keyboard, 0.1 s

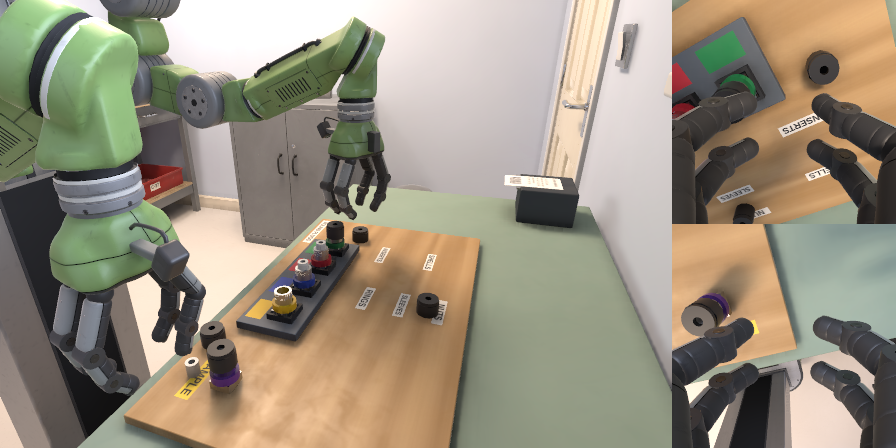R -186 266 314, 0 100 0, -56 0 -83, 40, tips 18 -28 147, 18 28 147, -18 28 147, -18 -28 146. L 29 271 694, 0 100 0, 75 0 66, 37, tips 19 26 147, 18 -27 147, -18 -26 146, -18 26 146. Base. Camera 374, -1 40 91, 100 2 0

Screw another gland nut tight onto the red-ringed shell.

R> x1 L> d5 f4 w8 q10
